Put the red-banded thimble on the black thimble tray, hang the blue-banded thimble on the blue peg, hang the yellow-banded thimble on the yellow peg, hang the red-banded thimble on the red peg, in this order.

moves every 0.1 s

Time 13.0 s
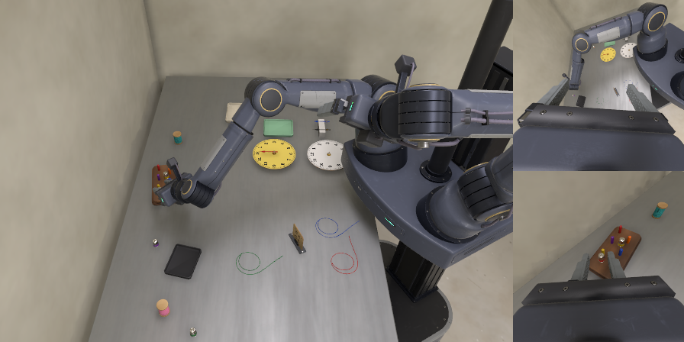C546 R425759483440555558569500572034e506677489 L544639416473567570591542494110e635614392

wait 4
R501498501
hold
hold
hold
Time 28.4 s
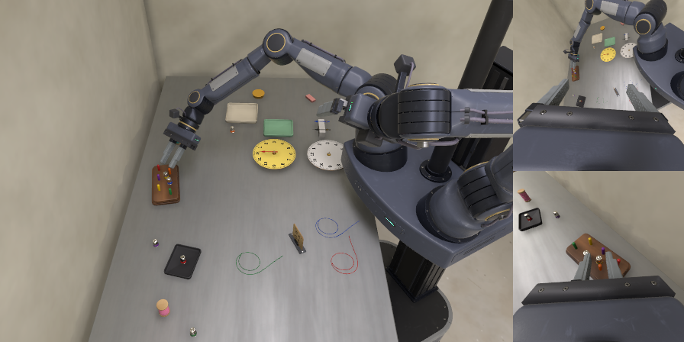C546 R426759507453558433418500558027e519683559 L544639417474567570591542494110e635614392

hold
hold
hold
hold
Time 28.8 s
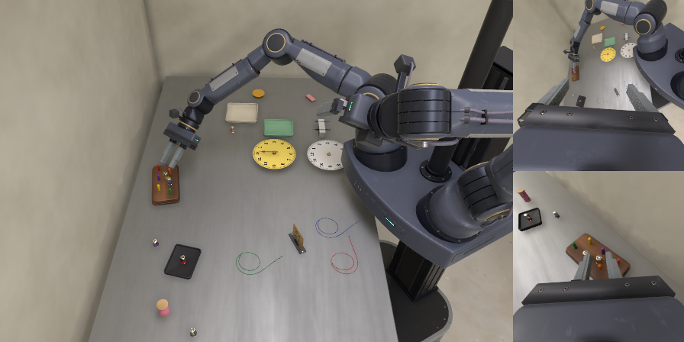C546 R426759507453558433418500558027e519683559 L544639417474567570591542494110e635614392

hold
hold
hold
hold
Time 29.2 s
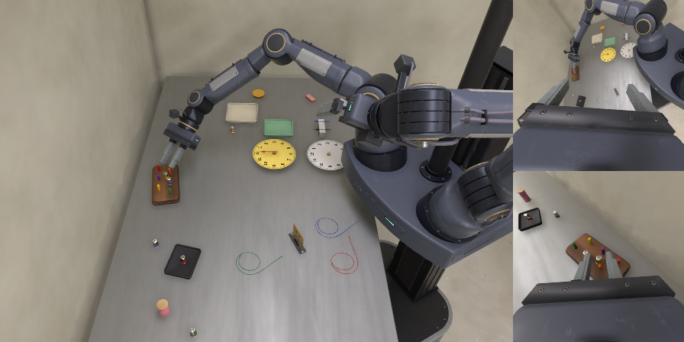C546 R426759507453558433418500558027e519683559 L544639417474567570591542494110e635614392

R500501498500499500494
R499505496
R497511492500500501500
R496514491
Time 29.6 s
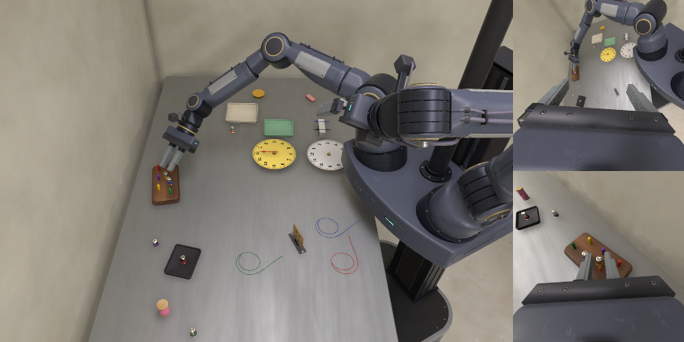C546 R425763504453557433418500557021e517685558 L544639417473567570591542494110e635614392

R496512492
R498508495500500500500
R499503498
hold
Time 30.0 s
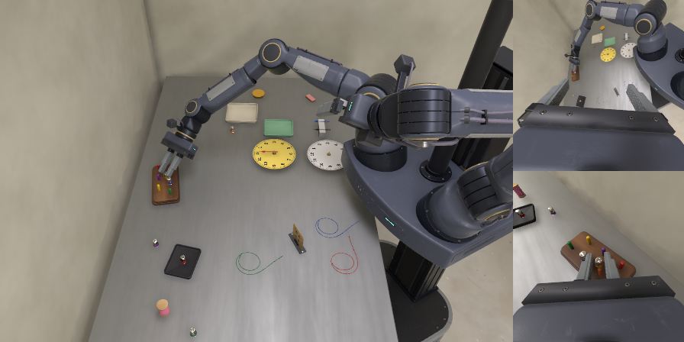C546 R424766503453557433418500557021e516689556 L544639417474567570591542494110e635614392

hold
R501498499500500500490
hold
R501499500
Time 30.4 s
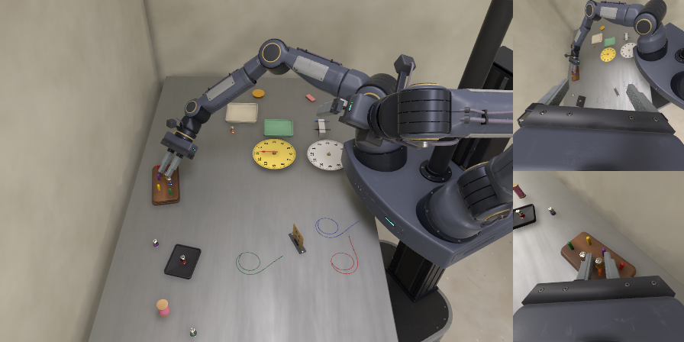C546 R424766503453557433418500557020e516689556 L544639417474567570591542494110e635614392

hold
R502499500
hold
R501499500500500500496
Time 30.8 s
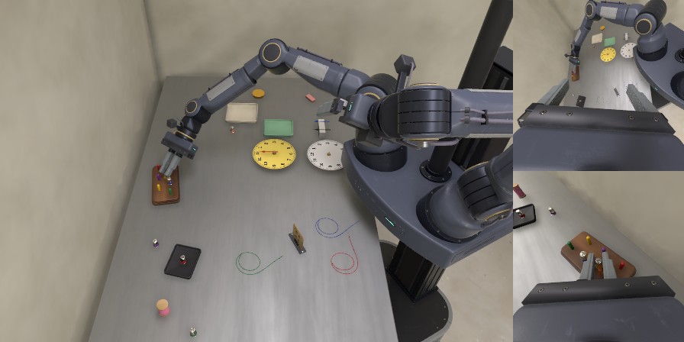C546 R424766503453557433418500557014e516689556 L544639417474567570591542494110e635614392

R501499500
hold
hold
R501494499
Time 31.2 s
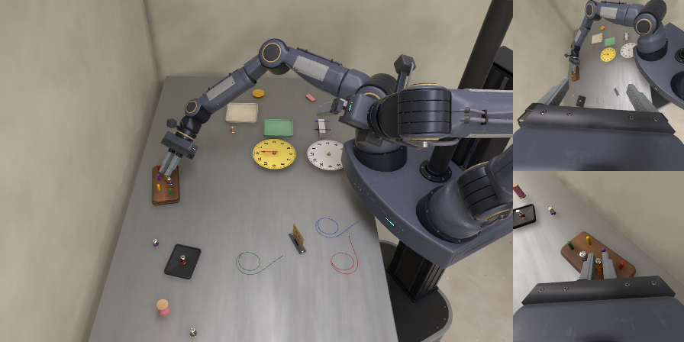C546 R424766503453557433418500557014e516689556 L544639417474567570591542494110e635614392

R501488499
R500480497500501500500
R500477493500502500500
R496481483500506500500
